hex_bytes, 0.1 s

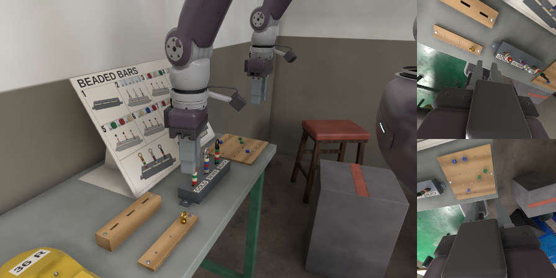R 154 229 837, 0 100 0, 46 0 89, 40. L -34 271 495, -1 100 1, 23 -1 97, 20. Base. Camera 389, 0 40 92, 100 -1 0

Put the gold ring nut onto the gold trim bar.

80080080080080080093381279782F8017FF62AC98800800800
